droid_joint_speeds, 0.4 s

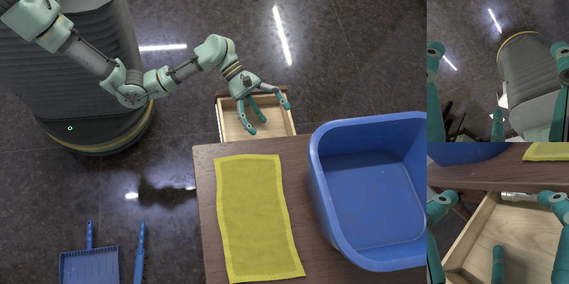R joints 34 16 -11 87 111 96 -13, 645 -464 91, 51 -79 -34, -68 -14 -71, 115, tips 0 -66 147, 57 33 146, -57 33 147. L joints 126 23 -102 104 -90 103 -45, 417 65 300, 0 0 -100, 0 -100 0, 142, tips 0 82 147, 71 -41 147, -71 -41 147. Torso joints 134. Camera 397 -832 828, 11 39 -92, 99 -13 6

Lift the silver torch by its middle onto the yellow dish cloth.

[-0.18, 0.15, 0.19, 0.25, 0.86, -0.42, 0.14, 0.19, 0.000, 0.000, 0.000, 0.000, 0.000, 0.000, 0.000, 0.000, 0.000, 0.00, 0.00, 0.00, 0.00, 0.00, 0.00, 0.00, 0.00, 0.000, 0.000, 0.000, 0.000, 0.000, 0.000, 0.000, 0.000, 0.000, 0.000]
